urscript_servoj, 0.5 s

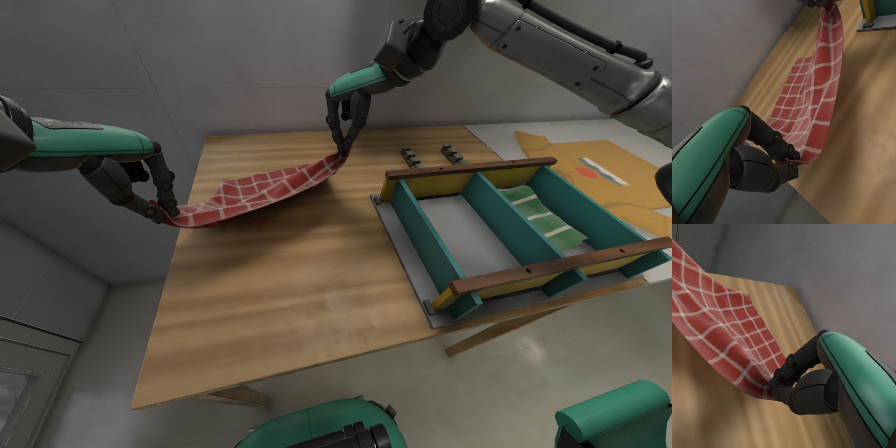R joints 113 56 -80 106 92 -66 9, 572 -136 939, 2 1 -100, 74 68 2, 0, tips 14 42 125, 23 47 124, 6 54 126, -10 43 56, -22 42 51. L joints 139 71 -106 134 86 -61 37, 464 143 923, 2 -2 -100, -86 51 -2, 0, tips 15 -37 126, 25 -51 126, 6 -52 126, -10 -43 56, -22 -42 51. Torso joints 126. Base. Head -14 33. Camera 210 -21 1152, 62 -20 -76, -23 -97 7
servoj([1.9767, 0.9818, -1.4040, 1.8484, 1.5987, -1.1447, 0.1535]) # right
rq_move(255) # right
set_thumb([0.014, 0.042, 0.125]) # right
set_index([0.023, 0.047, 0.124]) # right
set_middle([0.006, 0.054, 0.126]) # right
set_ring([-0.010, 0.043, 0.056]) # right
set_little([-0.022, 0.042, 0.051]) # right
servoj([2.4273, 1.2361, -1.8455, 2.3362, 1.5031, -1.0700, 0.6380]) # left
rq_move(255) # left
set_thumb([0.015, -0.037, 0.126]) # left
set_index([0.025, -0.051, 0.126]) # left
set_middle([0.006, -0.052, 0.126]) # left
set_ring([-0.010, -0.043, 0.056]) # left
set_little([-0.022, -0.042, 0.051]) # left
set_torso([0.126])
set_base([0.000, 0.000, 0.0000])
set_head([-0.2405, 0.5801])

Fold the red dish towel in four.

servoj([2.1391, 1.1566, -1.2855, 2.0809, 1.6541, -1.2618, 0.3921]) # right
set_thumb([0.016, 0.054, 0.121]) # right
set_index([0.022, 0.044, 0.123]) # right
set_middle([0.005, 0.048, 0.123]) # right
set_ring([-0.010, 0.044, 0.056]) # right
set_little([-0.021, 0.041, 0.051]) # right
servoj([2.5896, 1.2258, -1.7279, 2.2421, 1.7107, -1.1647, 0.5652]) # left
rq_move(253) # left
set_thumb([0.017, -0.055, 0.120]) # left
set_index([0.022, -0.043, 0.123]) # left
set_middle([0.006, -0.045, 0.123]) # left
set_ring([-0.011, -0.044, 0.056]) # left
set_little([-0.021, -0.042, 0.051]) # left
set_head([-0.2378, 0.5796])
